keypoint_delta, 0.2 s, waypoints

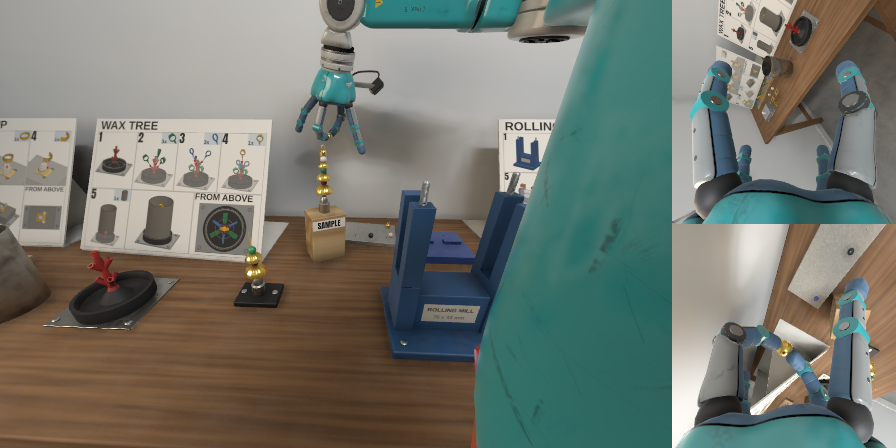R -17 58 537, -14 95 27, -48 17 -86, 13, tips 0 -13 110, 81 0 120, 0 13 110, -75 0 122. L -393 -36 -95, -16 57 80, 92 38 -8, 126, tips 0 73 123, 73 0 123, 0 -73 123, -73 0 123. Base. Head -53 26. Camera 287, 0 44 90, 100 0 0

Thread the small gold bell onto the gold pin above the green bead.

R495417446469487515483485537t500504497i504500497m500493495r500500500 L500500500 B500500500 E502500
